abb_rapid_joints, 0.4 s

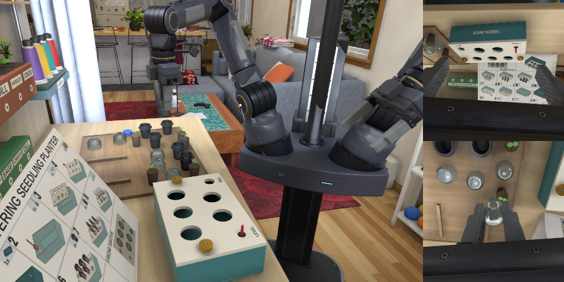R joints -45 -14 -57 102 -31 83 34, 309 -410 1103, -1 0 -100, 66 75 0, 21. L joints -2 -2 8 118 23 47 -72, 386 87 1123, 28 -62 -74, 91 40 0, 110. Torso joints 527. Base. Camera 1045 -21 1364, -86 -29 -41, -33 94 2
T_ROB_R: MoveAbsJ [-45.2,-13.8,-56.9,102.1,-31.4,82.8,33.6], vmax, fine, tool0;
T_ROB_R: g_MoveTo 20.8;
T_ROB_L: MoveAbsJ [-2.4,-2.5,7.9,117.6,22.6,46.9,-71.9], vmax, fine, tool0;
T_ROB_L: g_MoveTo 110.0;
Set_torso [527.3];
Set_base [0.0,0.0,0.0];

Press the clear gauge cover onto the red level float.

T_ROB_R: MoveAbsJ [-33.5,2.8,-46.0,89.6,-17.6,84.2,20.8], vmax, fine, tool0;
T_ROB_R: g_MoveTo 0.0;
T_ROB_L: MoveAbsJ [-2.4,-2.4,7.9,117.6,22.7,47.0,-72.0], vmax, fine, tool0;
Set_base [0.0,0.1,0.0];
